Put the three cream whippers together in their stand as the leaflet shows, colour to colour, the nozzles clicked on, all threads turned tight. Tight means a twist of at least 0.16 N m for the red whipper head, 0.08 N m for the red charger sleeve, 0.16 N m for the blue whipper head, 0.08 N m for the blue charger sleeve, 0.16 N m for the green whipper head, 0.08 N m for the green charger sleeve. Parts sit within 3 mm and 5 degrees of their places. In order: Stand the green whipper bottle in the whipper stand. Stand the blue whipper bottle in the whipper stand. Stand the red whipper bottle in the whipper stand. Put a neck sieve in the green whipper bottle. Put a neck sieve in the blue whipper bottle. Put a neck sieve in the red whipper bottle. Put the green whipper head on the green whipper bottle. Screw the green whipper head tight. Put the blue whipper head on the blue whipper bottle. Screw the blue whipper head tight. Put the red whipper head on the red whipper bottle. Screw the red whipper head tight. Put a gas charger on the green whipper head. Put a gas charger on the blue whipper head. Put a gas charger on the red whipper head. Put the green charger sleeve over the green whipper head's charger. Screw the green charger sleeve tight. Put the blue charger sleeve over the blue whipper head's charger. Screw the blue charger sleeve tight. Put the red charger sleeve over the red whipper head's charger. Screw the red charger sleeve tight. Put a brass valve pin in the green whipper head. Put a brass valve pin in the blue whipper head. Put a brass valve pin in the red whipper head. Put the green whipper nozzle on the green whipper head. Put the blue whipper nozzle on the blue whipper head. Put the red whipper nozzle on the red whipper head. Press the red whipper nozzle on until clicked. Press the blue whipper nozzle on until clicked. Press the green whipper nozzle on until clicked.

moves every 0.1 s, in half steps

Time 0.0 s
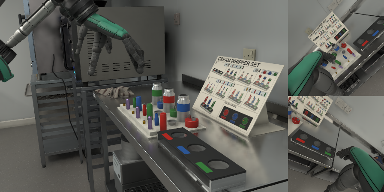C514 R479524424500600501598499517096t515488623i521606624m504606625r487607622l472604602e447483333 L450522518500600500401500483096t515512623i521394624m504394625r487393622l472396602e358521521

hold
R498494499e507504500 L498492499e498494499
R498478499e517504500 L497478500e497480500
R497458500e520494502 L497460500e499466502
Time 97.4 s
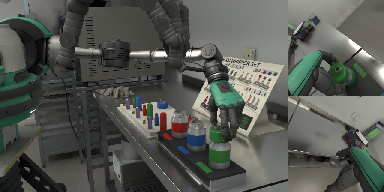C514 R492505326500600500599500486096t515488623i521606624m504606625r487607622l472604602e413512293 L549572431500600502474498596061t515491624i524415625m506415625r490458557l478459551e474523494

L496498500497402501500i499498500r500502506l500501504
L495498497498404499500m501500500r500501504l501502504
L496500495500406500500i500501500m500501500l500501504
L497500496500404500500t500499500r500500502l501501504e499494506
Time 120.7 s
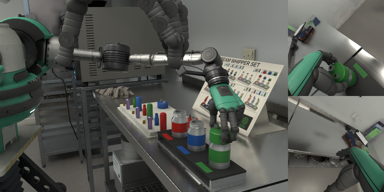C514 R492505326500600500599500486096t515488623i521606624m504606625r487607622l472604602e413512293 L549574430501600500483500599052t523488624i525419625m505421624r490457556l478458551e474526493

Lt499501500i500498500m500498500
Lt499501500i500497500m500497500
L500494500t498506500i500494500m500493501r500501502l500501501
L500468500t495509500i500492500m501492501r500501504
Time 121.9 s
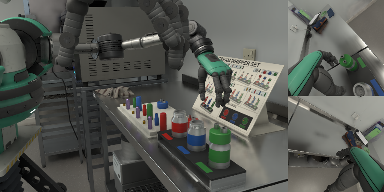C514 R492505326500600500599500486096t515488623i521606624m504606625r487607622l472604602e413512293 L546554451501600500455501589066t515494624i524413625m506413625r490460566l479461559e467518513

L480520615500454500500
L481518613500456500500
L480518615500456500500e432498572
L480520615499456502500e433494563
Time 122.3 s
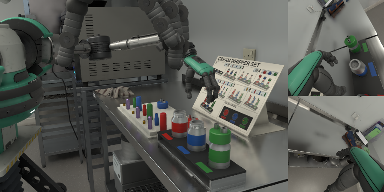C514 R492506326500600500599500486096t515488623i521606624m504606625r487607622l472604602e413512293 L542558474501600499430501571066t515494624i524413625m506413625r490459566l479461559e454519530

L480520615501454503500
L480520615501454503500
L479518616500454500500
L480518615500456500500
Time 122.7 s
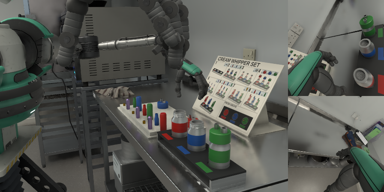C514 R492505326500600500599500486096t515488623i521606624m504606625r487607622l472604602e413512293 L537562497501600499411501545066t515494624i524413625m506413625r490459566l479461559e440519540

L480520615500456500500
L481520616502456501500
L481520616502454501500
L480518615502454501500
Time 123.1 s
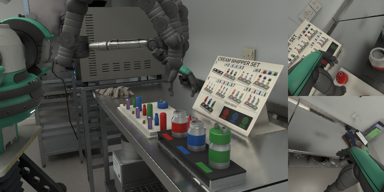C514 R492505326500600500599500486096t515488623i521606624m504606625r487607622l472604602e413512293 L534566521500600500401500516066t515494624i524413625m506413625r490459566l479461559e429518546

L480520615500454500500e463490514
L480518615500456500500
L481518616500456500500
L480520615502456501500
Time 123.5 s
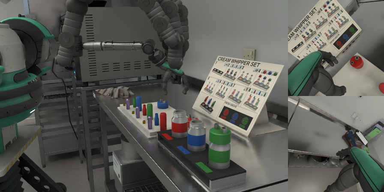C514 R492505326500600500599500486096t515488623i521606624m504606625r487607622l472604602e413512293 L530570544500600499401500485066t515494624i524413625m506413625r490459566l479461559e421517548

L480520615502454501500
L480518615500454500500
L480518615500454500500
L480520615500454500500
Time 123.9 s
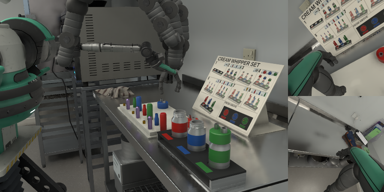C514 R492505326500600500599500486096t515488623i521606624m504606625r487607622l472604602e413512293 L525574567500600499411500454066t515494624i524413625m506413625r490459566l479461559e419517548

L480520615502454501500
L481518616502456501500
L483520609502456501500
L484530599500460500500e535506490
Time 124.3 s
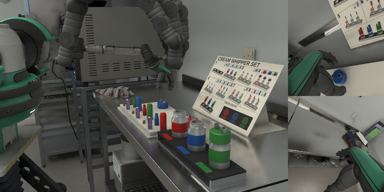C514 R492505326500600500599500486096t515488623i521606624m504606625r487607622l472604602e413512293 L522578590500600500429499429066t515494624i524413625m506413625r490459566l479461559e423519547

L487542577500466500500
L493546549503480499500
L497548521
L499530506
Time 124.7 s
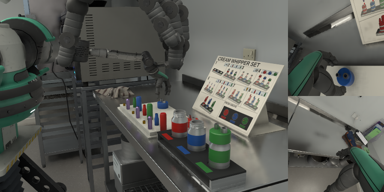C514 R492506326500600500599500486096t515488623i521606624m504606625r487607622l472604602e413512293 L520587599500600500438500421066t515494624i524413625m506413625r490459566l479461559e428522545

hold
L501500498500500500500
hold
hold
L500508500
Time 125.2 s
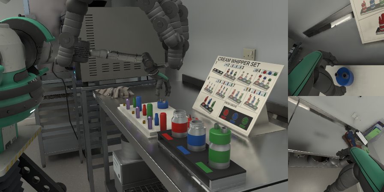C514 R492505326500600500599500486096t515488623i521606624m504606625r487607622l472604602e413512293 L520588599500600500438500421066t515494624i524413625m506413625r490459566l479461559e429522545

L500522500
L498534499
L500538500
L501538498
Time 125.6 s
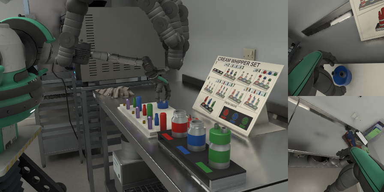C514 R492505326500600500599500486096t515488623i521606624m504606625r487607622l472604602e413512293 L520594599500600500438500421066t515494624i524413625m506413625r490459566l479461559e430524544

L500534500
L498522499
L500510500
hold
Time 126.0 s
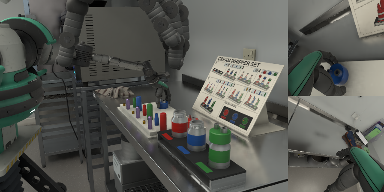C514 R492505326500600500599500486096t515488623i521606624m504606625r487607622l472604602e413512293 L520599599500600500438500421066t515494624i524413625m506413625r490459566l479461559e431526544

hold
Li500501500
Lt500495500i500506500m500505500
hold
Lt500495500i500506500m500505500
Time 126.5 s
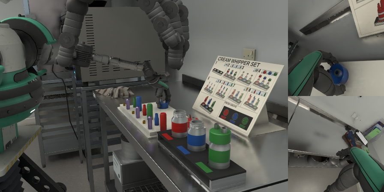C514 R492505326500600500599500486096t515488623i521606624m504606625r487607622l472604602e413512293 L520599599500600500438500421057t515490624i524418625m506417625r490459566l479461559e431526543

Lt500496500i500505500m500505500
Lt500496500i500505500m501505500
Lt500501500i500500501m501505500
Lt500494500i500502500m500502500
Lt501482498i499507499m500506498r500500498l500499498
Lt502471495i499513498m499511497r500500497l501500497
L498496499t502470494i499514498m500513497
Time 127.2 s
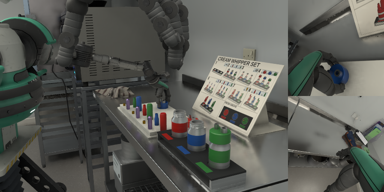C514 R492505326500600500599500486096t515488623i521606624m504606625r487607622l472604602e413512293 L520599599500600500438500421051t515487624i524421625m506420625r490459564l479461558e431526543

L499474493t502470493i499516497m500515496r500500497l501499497
L503450483r500500497l501500498
L507438451500498500500l500500498
L510440421500496500500r500500497l500500498
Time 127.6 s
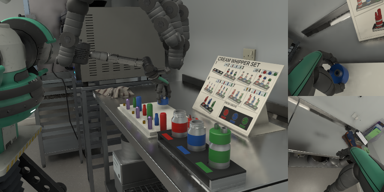C514 R492505326500600500599500486096t515488623i521606624m504606625r487607622l472604602e413511293 L520591595500600500439500421050t515486624i525422625m506420625r490460561l479461555e428523545

L514448398500494500500
L515458391499494502500
L514468389499494502500r500499498l500499498
L514472389499494502500e510488499
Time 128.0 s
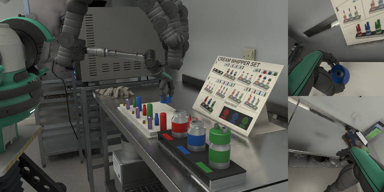C514 R492505326500600500599500486096t515488623i521606624m504606625r487607622l472604602e413511293 L523583574500600500442500419050t515486624i525422625m506420625r490459559l479460553e424520547

L515474387500492500500
L515472387r499499498l500499499
L513474386499494502500
L515474387497494501500
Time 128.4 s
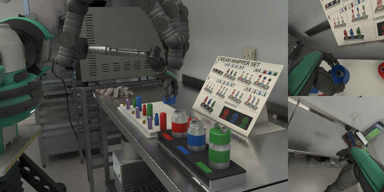C514 R492505326500600500599500486096t515488623i521606624m504606625r487607622l472604602e413512293 L526578551500600501446500416050t515486624i525422625m506420625r490458556l478459551e428519546

L515474387497492501500
L515474387499494502500
L515472387500494500500
L514472389500494500500e559496469
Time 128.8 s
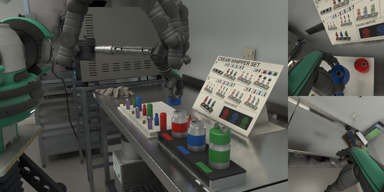C514 R492505326500600500599500486096t515488623i521606624m504606625r487607622l472604602e413512293 L529573529500600500450500414050t515486624i525422625m506420625r490458556l478459551e437520542

L514474389500494500500
L514474389499494502500t503471493i497516497r500499500
L514474389499494502500
L513472390500494500500
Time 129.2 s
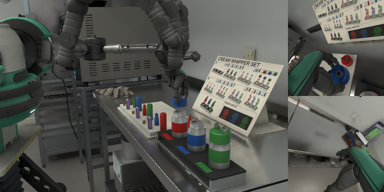C514 R492505326500600500599500486096t515488623i521606624m504606625r487607622l472604602e413512293 L532567507499600500454500411050t516486624i525422625m506420625r490458556l478459551e450520533

L514472389500494500500e563494441
L514474389500494500500e561490436
L514474389499494502500e561486428
L514476389499494502500e556474424
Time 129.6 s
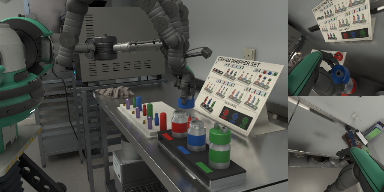C514 R492506326500600500599500486096t515488623i521606624m504606625r487607622l472604602e413512293 L534562484499600500458500409050t516486624i525422625m506420625r490457556l478459551e462519521

L514478389500494500500e552456419
L514484393500492500500e545446415
L510502407e533452424
L509516427e524468436
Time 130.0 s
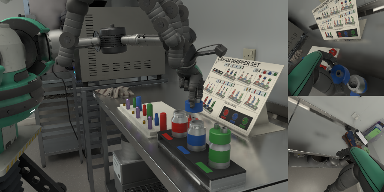C514 R492506326500600500599500486096t515488623i521606624m504606625r487607622l472604602e413511293 L537560463499600500462500407050t516486624i525422625m506420625r490457556l478459551e471509504

L504532456e512482461
L501536482e504496484
L500526500
L499510502
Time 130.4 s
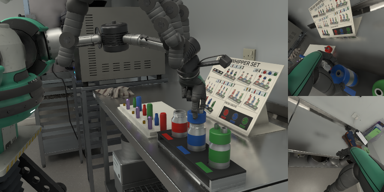C514 R492505326500600500599500486096t515488623i521606624m504606625r487607622l472604602e413511293 L538566458499600500462500407050t516486624i525422625m506420625r490457556l478459551e473508499

hold
hold
hold
L500500500501498498500
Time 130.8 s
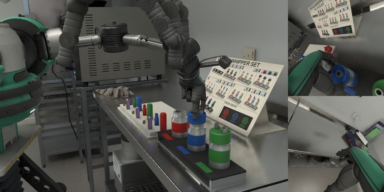C514 R492506326500600500599500486096t515488623i521606624m504606625r487607622l472604602e413511293 L538566458499600500462500408050t516486624i525422625m506420625r490457556l478459551e473508499

L501504503
L500508504
L500510504
L499510502
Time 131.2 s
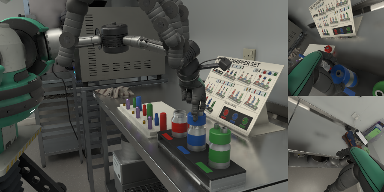C514 R492506326500600500599500486096t515488623i521606624m504606625r487607622l472604602e413511293 L538568458500600501463501407050t516486624i525422625m506420625r490457556l478459551e473509499

L500510500
L500506500
hold
L500498500
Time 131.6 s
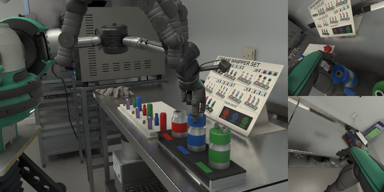C514 R492505326500600500599500486096t515488623i521606624m504606625r487607622l472604602e413511293 L538569458500600501463501407050t516486624i525422625m506421625r490457556l478459551e473509499

L500498500500500500500
hold
hold
hold
hold
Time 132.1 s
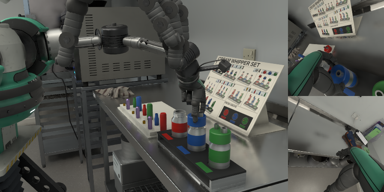C514 R492505326500600500599500486096t515488623i521606624m504606625r487607622l472604602e413511293 L538569458500600501463501407050t516486624i525422625m506421625r490457556l478459551e473509499

L500502500498522499500
L500506500497548501500
L500510500497580501500
L498512499499602502500e461492582
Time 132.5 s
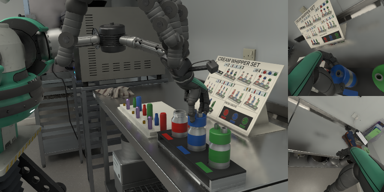C514 R492505326500600500599500486096t515488623i521606624m504606625r487607622l472604602e413511293 L538569458500600500431500428049t516486624i524422625m506421624r490457556l478459551e470509506

L498512499500616500500e449492591
L498512499499618502500e444500588
L498512499499620502500e446508575
L498512499499618502500e453512561
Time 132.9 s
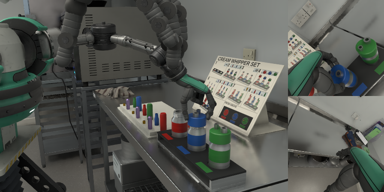C514 R492506326500600500599500486096t515488623i521606624m504606625r487607622l472604602e412511293 L537569458499600500400499501049t516486624i524422625m506421624r490457556l478459551e461508522

L497512501499608502500e467504539
L497512501499596502500e481508522
L497512501499588502500e492516510
L499512502499586502500e503528499
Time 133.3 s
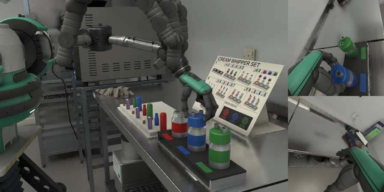C514 R492505326500600500599500486096t515488623i521606624m504606625r487607622l472604602e413512293 L537569458499600500421499561049t516486624i524422625m506421624r490457556l478459551e456509528

L500512500499588502500e511544488
L499512502499596502500e525562471
L499512502499606502500
L499512502499616502500
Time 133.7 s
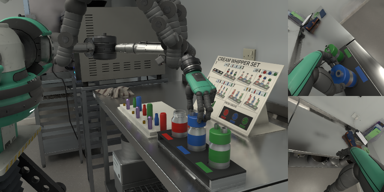C514 R492505326500600500599500486096t515488623i521606624m504606625r487607622l472604602e412511293 L537570458500600500476500597049t516486624i524422625m506421624r490457556l478459551e460518523

L499512502501620503500
L500512500501608503500
L498512499499590502500t500470494i497516498
L497512501500560500500
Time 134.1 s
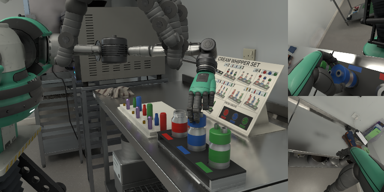C514 R492505326500600500599500486096t515488623i521606624m504606625r487607622l472604602e412511293 L537570458500600500543500590049t517487624i524422625m506421624r490457556l478459551e472520502

L497510501502530501500
hold
hold
Lt501471494i498514498m501512498
L500510500t500486498i499507499m501506499
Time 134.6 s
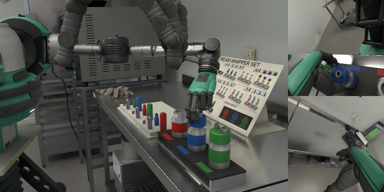C514 R492505326500600500599500486096t515488623i521606624m504606625r487607622l472604602e412511293 L537569458500600501550499587050t515487624i524423625m506421624r490457556l478459551e474519497

L502506501t501500500i500499500m500501500
Lt500501500m500499500
L502508501500496500500t500501500i500498500m500498500
L500510500500478500500t500502500i500498500m500498500e489502535
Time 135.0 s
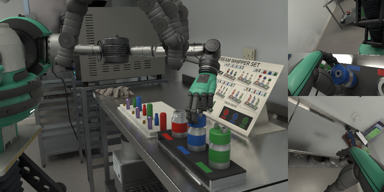C514 R492506326500600500599500486096t515488623i521606624m504606625r487607622l472604602e412511293 L538570458500600501548499588054t516490624i524420625m506420625r490457556l478459551e474520497

L501510503500452500500t500503500i500497500m500497500
L500506504502422501500t500505500i499494500m500495500r500501504l501502502
L500502504500398500500t499502500m500497500l500502505
L499498502498386499500i500497500m501498501r500503504l501502505e439490606
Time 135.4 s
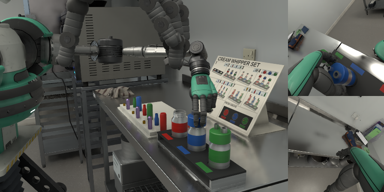C514 R492505326500600500599500486096t515488623i521606624m504606625r487607622l472604602e413511293 L538572459499600502494498600063t515493624i523415625m506415625r490458560l478461554e466521514

L497498501498386499500t499499500r500501505l500501503
L497496498498394499500t500499500r500501505l500500502
L497498496498404499500t500499500l500500502
L500498496498408499500
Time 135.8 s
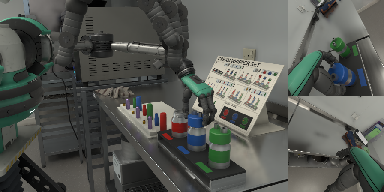C514 R492505326500600500599500486096t515488623i521606624m504606625r487607622l472604602e413512293 L537572458499600500430499572062t515492624i524415625m507415626r490460565l478461557e456516527

L501500498500410500500r500500501l501500502
L501498498500410500500r500500501
L500500500500402500500l501500502
L501500498500390500500l500500501
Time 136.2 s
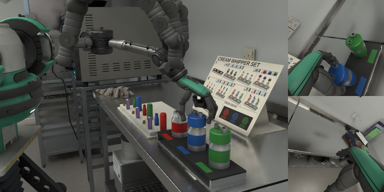C514 R492505326500600500599500486096t515488623i521606624m504606625r487607622l472604602e413511293 L537572458498600499401498515062t515492624i524415625m507415626r490460566l479461559e457512527

L501500498501384498500
L501498498501382498500e552496431
L501500498502380501500
L502500501502380501500
